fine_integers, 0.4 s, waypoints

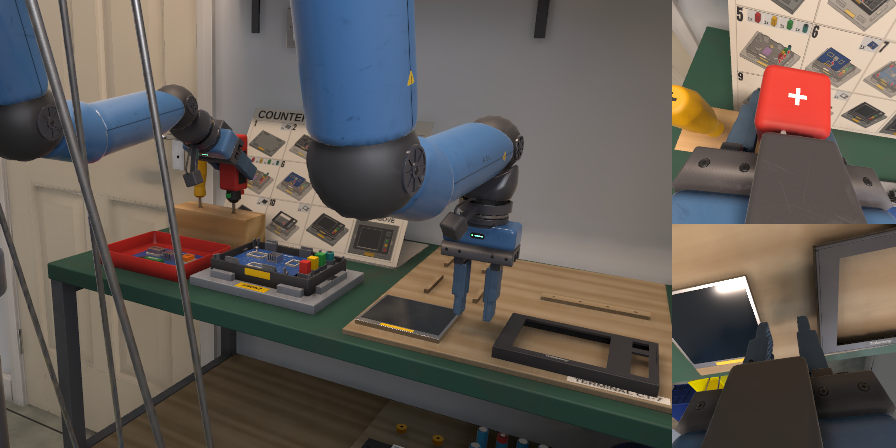R 477 -258 49, 0 0 -100, 0 -100 0, 30. L 664 276 155, 82 1 -57, 1 -100 0, 47. Base. Camera -306 -431 357, 87 43 -25, 46 -89 4
47704,-25827,4866,31385,-17,53,3000,66414,27615,15542,-27833,-121,-14493,4654,0,0,0

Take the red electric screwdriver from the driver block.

47700,-25829,4867,31402,0,207,3000,66444,27603,16398,-27721,-244,-14480,3629,27,1,0
